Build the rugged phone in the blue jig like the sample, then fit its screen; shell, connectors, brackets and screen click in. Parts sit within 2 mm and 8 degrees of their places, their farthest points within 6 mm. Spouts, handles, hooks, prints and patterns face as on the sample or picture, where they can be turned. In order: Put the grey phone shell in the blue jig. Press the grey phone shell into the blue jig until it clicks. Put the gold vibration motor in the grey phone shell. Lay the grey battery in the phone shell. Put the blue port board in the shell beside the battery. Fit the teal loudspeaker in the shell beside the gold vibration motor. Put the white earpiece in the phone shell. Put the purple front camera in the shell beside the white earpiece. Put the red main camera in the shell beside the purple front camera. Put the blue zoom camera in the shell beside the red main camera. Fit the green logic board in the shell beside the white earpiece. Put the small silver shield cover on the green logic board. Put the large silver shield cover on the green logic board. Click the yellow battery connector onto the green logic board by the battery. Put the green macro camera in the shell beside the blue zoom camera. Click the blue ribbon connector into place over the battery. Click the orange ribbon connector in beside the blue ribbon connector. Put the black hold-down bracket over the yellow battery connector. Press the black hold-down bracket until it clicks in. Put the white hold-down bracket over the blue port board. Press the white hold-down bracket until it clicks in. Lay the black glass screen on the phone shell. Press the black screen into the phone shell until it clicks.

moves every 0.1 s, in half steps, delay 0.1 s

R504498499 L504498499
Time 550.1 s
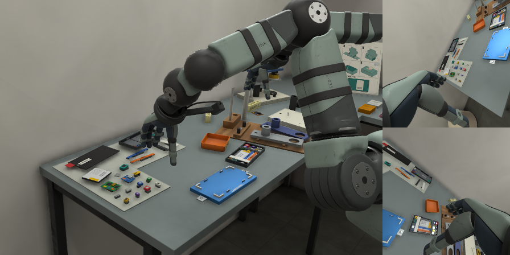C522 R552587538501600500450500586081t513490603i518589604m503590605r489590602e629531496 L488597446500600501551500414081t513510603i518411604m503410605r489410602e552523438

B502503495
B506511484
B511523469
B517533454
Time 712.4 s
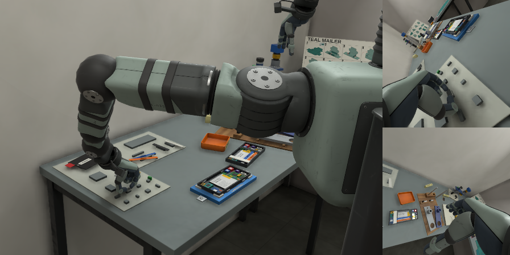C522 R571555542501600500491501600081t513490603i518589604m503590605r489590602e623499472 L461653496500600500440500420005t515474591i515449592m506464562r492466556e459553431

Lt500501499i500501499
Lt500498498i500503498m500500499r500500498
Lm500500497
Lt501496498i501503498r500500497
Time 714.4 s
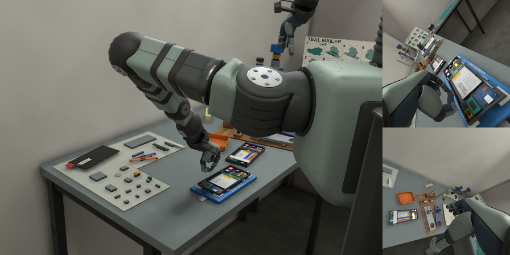C522 R571555542501600500491501600081t513490603i518589604m503590605r489590602e623499472 L523643513502600501440502420006t515475591i516451592m506463556r492465550e470545455

L595506526502498500500
L580510522502498500500
L562512516
L535516508
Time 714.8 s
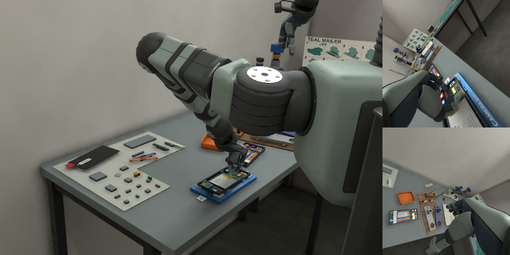C522 R571555542501600500491501600081t513490603i518589604m503590605r489590602e623499472 L542645518503600501441503419006t515475591i516451592m506463556r492465550e481547469

L513518501
L501510498
hold
hold
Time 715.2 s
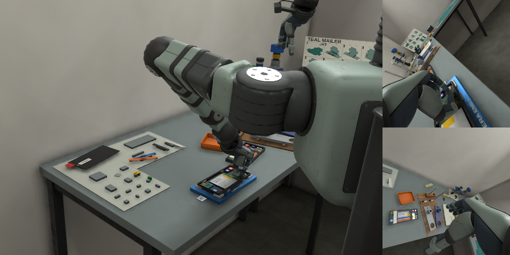C522 R570555542501600500491501600081t513490603i518589604m503590605r489590602e623499472 L545648519503600501441503419006t515475591i516451592m506463556r492465550e485550473

hold
L504500499498504492500
L502502500495506487500
L500502500494506485500
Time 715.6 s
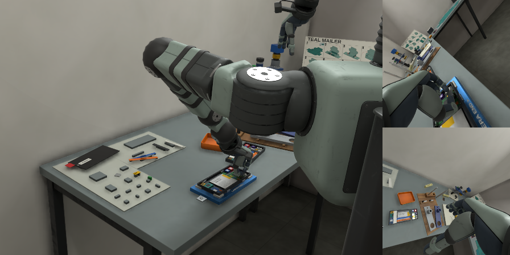C522 R571555542501600500491500600081t513490603i518589604m503590605r489590602e623499472 L545649519507600500440504420006t515475591i516451592m506463556r492465550e485550472

L502502500494506485500
L502504500496504491500
L504506499
L504504499
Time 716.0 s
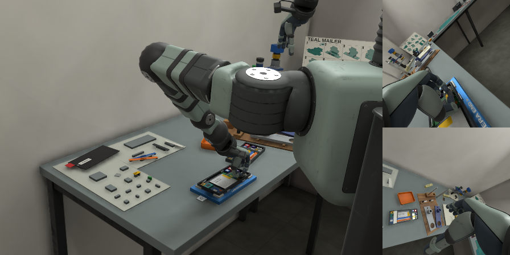C522 R570555542501600500491501600081t513490603i518589604m503590605r489590602e623499472 L545650519516599496438506422006t515475591i516451592m506463556r492465550e483553471

L503504497
hold
hold
L501500498
hold
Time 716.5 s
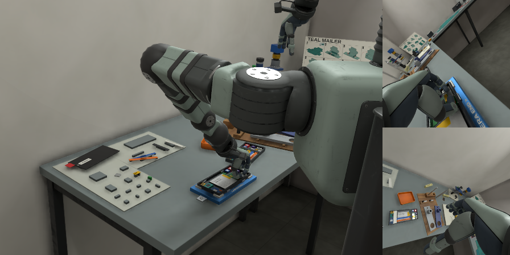C522 R571555542501600500491501600081t513490603i518589604m503590605r489590602e623499472 L545651519516599496438507422006t515475591i516451592m506463556r492465550e484554471

hold
L502498500
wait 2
L501496498498500499500
hold
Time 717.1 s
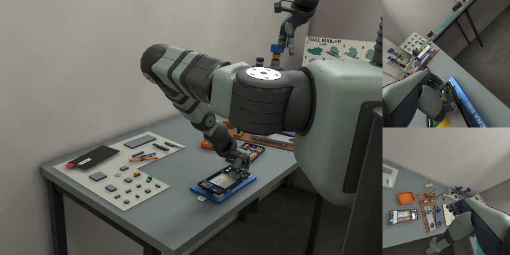C522 R571555542501600500491501600081t513490603i518589604m503590605r489590602e623499472 L545651519516599496438506422006t515475591i516451592m506463556r492465550e484554471

L502500500
hold
hold
hold
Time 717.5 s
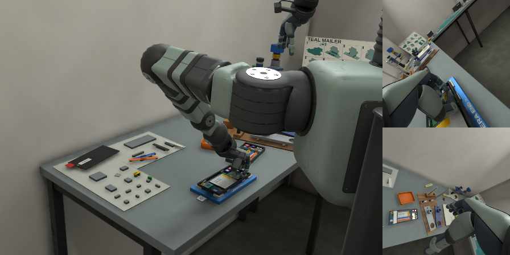C522 R571555542501600500491501600081t513490603i518589604m503590605r489590602e623499472 L545651519516599495438506422006t515475591i516451592m506463556r492465550e484554472

Lt500498499i500502499
Lt501500500i500501500
Lt500501500i500499500
hold
Lt500502500i500498500
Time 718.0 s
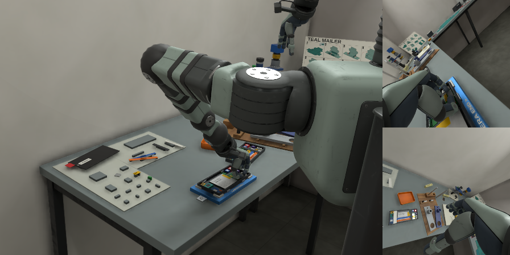C522 R571555542501600500491501600081t513490603i518589604m503590605r489590602e623499472 L545651519516599495438506422006t515475591i515451592m506463556r492465550e484554472

Lt499503500i499494500m500501503r500501503
Lt499501500i499495500m500501504r500501504
Lt499499500i499496500
L501496498m500500503
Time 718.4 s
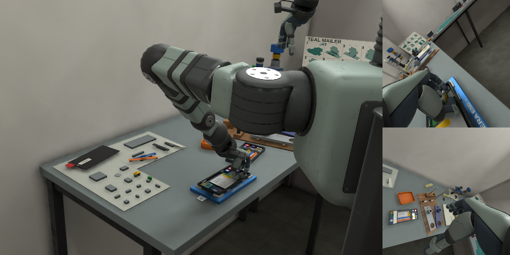C522 R571555542501600500491501600081t513490603i518589604m503590605r489590602e623499472 L545651519516599495438506422011t515478591i515445592m506464559r492466553e484554472

L501494498r500500501
L501492498m500500502r500500501
L502490500r500500501
L502490500i500501500r500500501
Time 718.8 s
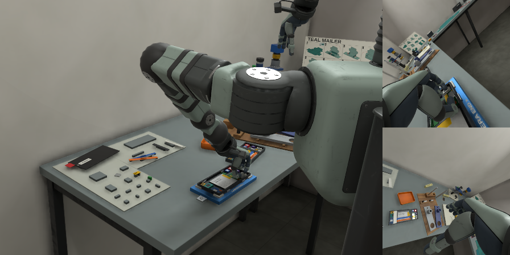C522 R571555542501600500491501600081t513490603i518589604m503590605r489590602e623499472 L545650519516599495438506422010t514476591i514445592m506464561r492466554e483553471

hold
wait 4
L501500498
hold
hold
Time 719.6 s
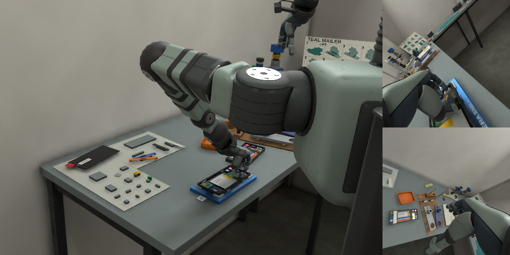C522 R571555542501600500491501600081t513490603i518589604m503590605r489590602e623499472 L545649519516599495438506422009t514476591i514445592m506464562r492466555e483552471

hold
L503500497502500510500t500497500i500504500
L505500497505500519500t500495500i501506500
L507498496507500521500e518494514
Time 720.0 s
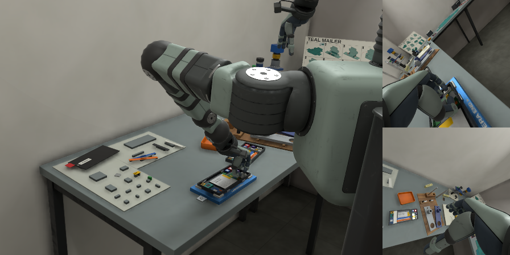C522 R570555542501600500491501600081t513490603i518589604m503590605r489590602e623499472 L545649519511599496438504422007t514475591i515447592m506464562r492466555e484552472

L505500495507500519500i501506500
L503502495503500512500i500506500
L501502498t500499499i500506499
L501502498t500497500
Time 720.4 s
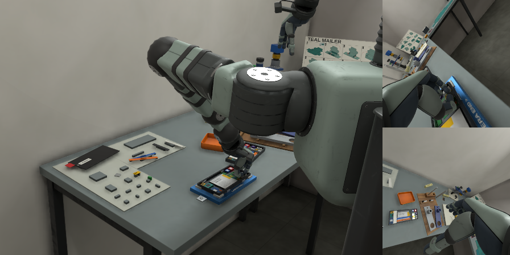C522 R571555542501600500491501600081t513490603i518589604m503590605r489590602e623499472 L546650519500600499437500422000t514471591i516455592m506464562r492466555e487550474

L501502498t500496500i500502499
L502502500t500496500
L504502499t500495500
L503504497t500495500i500501500
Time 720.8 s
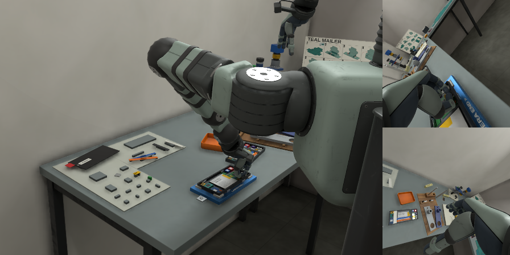C522 R571555542501600500491501600081t513490603i518589604m503590605r489590602e623499472 L545651519500600499437500422000t514468591i516457592m506464562r492466555e487551474

L501504498t500499499i500502499
L500506498t501499498i501504498m500500499r500500498
L498506499m500500498
L498510499t501497499i501504498r500500498
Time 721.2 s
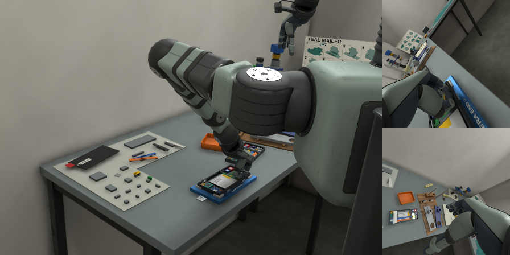C522 R571555542501600500491500600081t513490603i518589604m503590605r489590602e623499472 L546651519501600500437500422000t514466590i516457591m506464561r492466554e488551474

L497514497t501494497i501506496m500500497r500500498
L498518492t501492496i501507496r500500498
L496522493m500500497r500500498
L496522493t501492497m500500497r500500498
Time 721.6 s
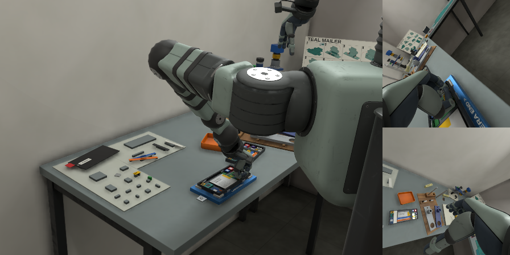C522 R571555542501600500491500600081t513490603i518589604m503590605r489590602e623499472 L546652519501600501438501422000t515467589i517459590m506464558r492466552e488552475

Lr500500498
Lm500500497r500500498
Lr500499498
Lm500499498
Lr500499499
L496520493r500499499
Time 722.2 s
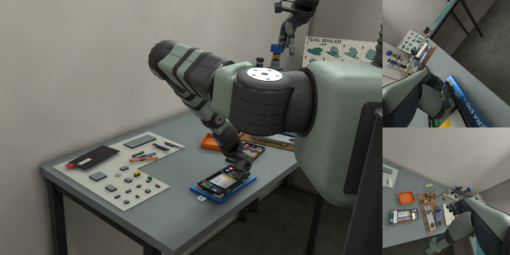C522 R571555542501600500491500600081t513490603i518589604m503590605r489590602e623499472 L546652519502600501437502422000t515467589i517459590m506463553r492465548e488552475

L496512493t501495499i500503499m500500502r500500501
L499500494t500502500i499495501m500501506r500501504
L499492496t500506501i498490502m499501508r500500506
L501486498t500507501r500501505
Li499492501m500500504r500501504
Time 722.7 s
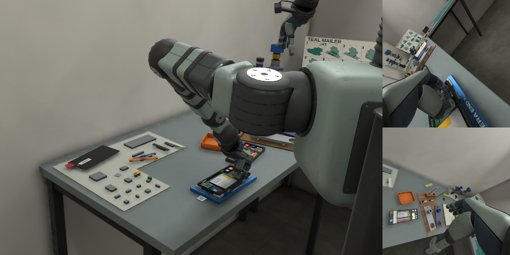C522 R571555543501600499491501600081t513490603i518589604m503590605r489590602e623499472 L545651519501600499437500422000t515469589i516455590m506464559r492465552e488551474

L503494497
Li500499500
hold
L502496500
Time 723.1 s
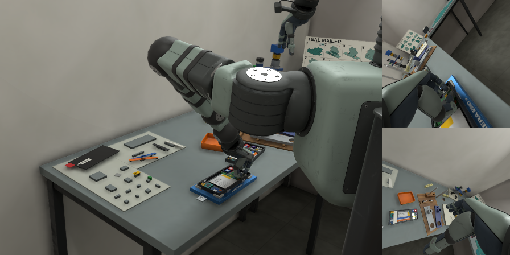C522 R571555542501600500491500600081t513490603i518589604m503590605r489590602e623499472 L545650519500600499437500422005t515473590i515447591m505464562r492466555e487550474

L501484498
L501470498
L501456498
L501448498
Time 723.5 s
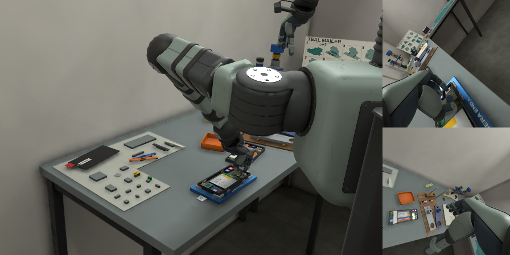C522 R571555542501600500491501600081t513490603i518589604m503590605r489590602e623499472 L545647519501600499437500422005t514474590i515448592m506464562r492466556e487548474

L504452499
L504462499
L501478498
hold
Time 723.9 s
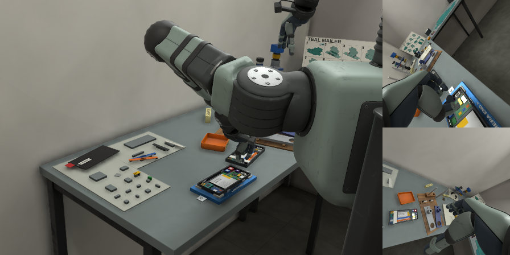C522 R571555542501600500491500600081t513490603i518589604m503590605r489590602e623499472 L545637519500600500437500422005t514474590i515448592m506464562r492466556e486540471

hold
hold
B503500500
B512502500
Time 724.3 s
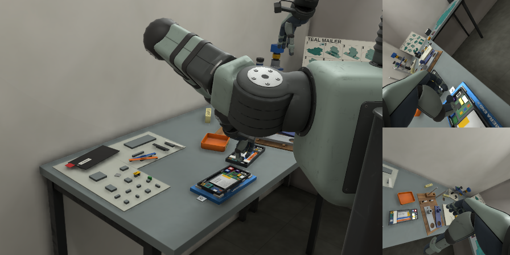C522 R571555542501600500491501600081t513490603i518589604m503590605r489590602e623499472 L545636519500600499437500422005t514474590i515448592m506464562r492466556e485540471

L502500501 B523504500
B533505500
B539505500
B540505500
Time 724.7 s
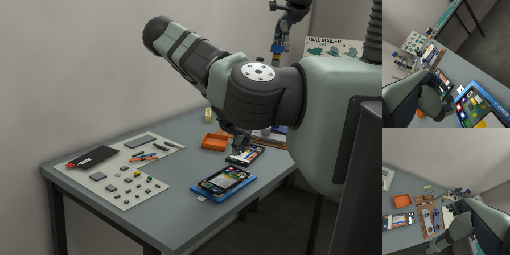C522 R568555553501600500491500600081t513490603i518589604m503590605r489590602e621499481 L543636530500600500437500422005t514474590i515448592m506464562r492466556e483540480

B536505500
B528504500
B516502500
hold
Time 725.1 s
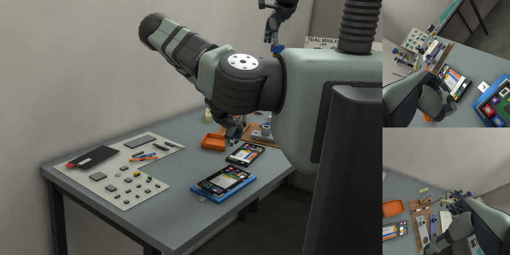C522 R564555569501600499491501600081t513490603i518589604m503590605r489590602e617499496 L539637545501600499437499422005t514474590i515448592m506464562r492466556e480540496

hold
hold
hold
hold
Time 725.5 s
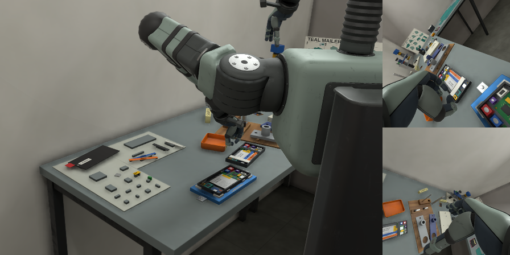C522 R565554566501600500491500600081t513490603i518589604m503590605r489590602e618498497 L539636543500600500437500422005t514474590i515448592m506464562r492466556e479540496

hold
hold
hold
hold
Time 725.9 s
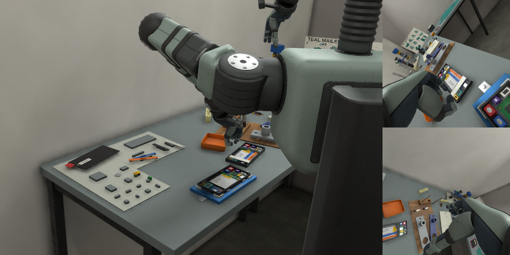C522 R564555568501600499491501600081t513490603i518589604m503590605r489590602e617499497 L539636545500600499437500422005t514474590i515448592m506464562r492466556e479540497

hold
L486500495500506500500t500503500i500497500
L469502491500512500500t500506501i499494500
L449502484502518500500t500505500
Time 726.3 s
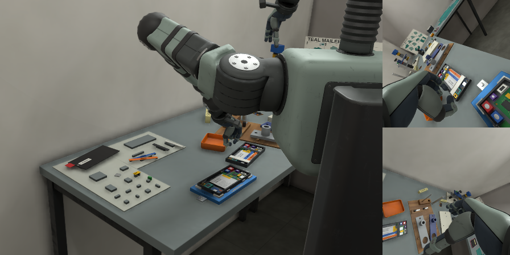C522 R565555568501600500491500600081t513490603i518589604m503590605r489590602e617499497 L537636544500600499435500424008t514475590i515446592m506464562r492466556e478540496

L432502476502524500500
L418502469501528498500
L409502467501532498500
L406504470501534498500
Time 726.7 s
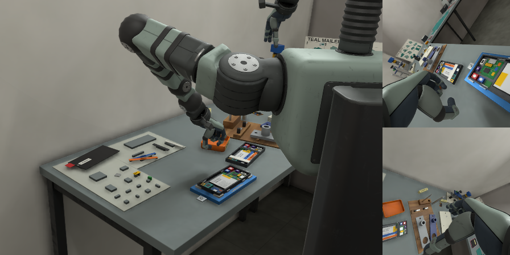C522 R564555568501600500491500600081t513490603i518589604m503590605r489590602e617499497 L521637539502600501422502438014t514479590i514442592m506464562r492466556e469540487

L406506472502534500500e472508462
L406506470500534500500e478510468
L407508467500534498500e487508481
L407510467500534498500
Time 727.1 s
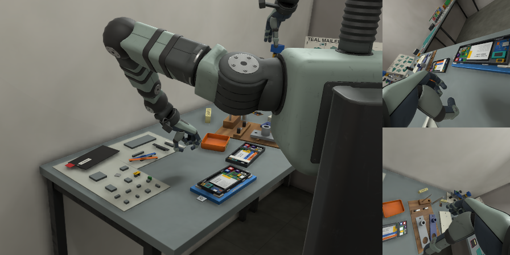C522 R565555568501600500491501600081t513490603i518589604m503590605r489590602e617499497 L499639533503600501408504460014t514479590i514442592m506464562r492466556e462541477

L408510469500534498500
L408512469500534498500
L408514469501534498500
L410514469501534498500
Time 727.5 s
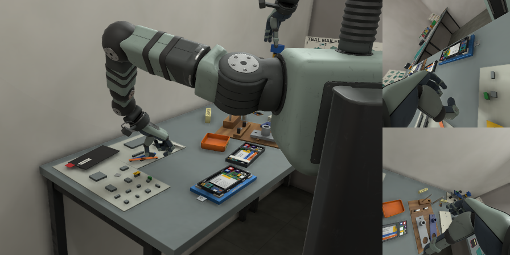C522 R565555568501600500491500600081t513490603i518589604m503590605r489590602e617499497 L478642527506600500401506486014t514479590i514442592m506464562r492466556e462543477

L410516469500532500500
L415518472500530500500
L423520474500528498500
L441522480500522500500
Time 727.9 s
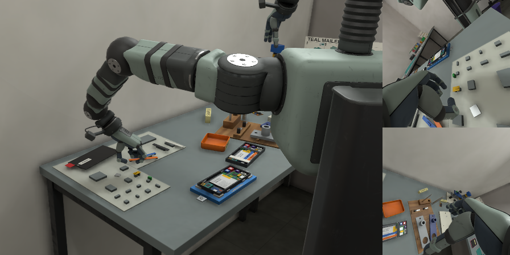C522 R565555568501600500491500600081t513490603i518589604m503590605r489590602e617499497 L458646521508600499401508510014t514479590i514442592m506464562r492466556e463553480

L461524485500514500500
L481522490500506500500
L497518495
L503510497500500502500
